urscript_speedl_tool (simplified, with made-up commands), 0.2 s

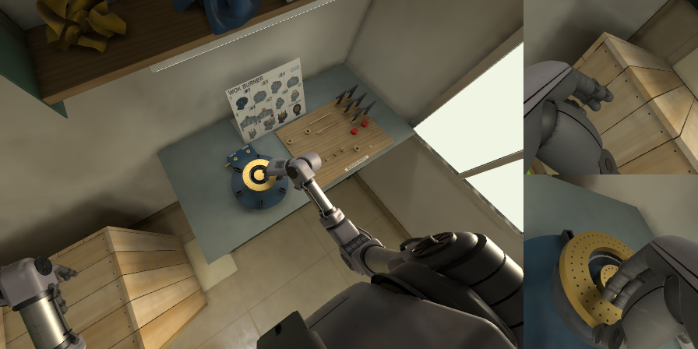R 51 810 299, -5 100 3, -97 -6 24, 22, tips 15 29 124, 22 67 126, 5 66 126, -12 43 56, -28 40 50. L -577 651 -118, 10 81 -57, 56 -52 -65, 96, tips 15 12 123, 26 -105 124, 5 -106 125, -16 -106 122, -40 -102 103. Base. Camera 943, 0 93 36, 100 0 0

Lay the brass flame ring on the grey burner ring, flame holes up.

right: speedl(in_tool([-0.002, 0.001, 0.000, 0.00, 0.00, 0.00]), a=5)
right: rq_move(235)
right: set_thumb([0.000, 0.000, 0.000])
right: set_index([0.000, 0.000, 0.000])
right: set_middle([0.000, 0.000, 0.000])
right: set_ring([0.000, 0.000, 0.000])
right: set_little([0.000, 0.000, 0.000])
left: speedl(in_tool([0.000, 0.000, 0.000, 0.00, 0.00, 0.00]), a=5)
left: rq_move(0)
left: set_thumb([0.000, 0.000, 0.000])
left: set_index([0.000, 0.000, 0.000])
left: set_middle([0.000, 0.000, 0.000])
left: set_ring([0.000, 0.000, 0.000])
left: set_little([0.000, 0.000, 0.000])
set_base([0.000, 0.000, 0.00])
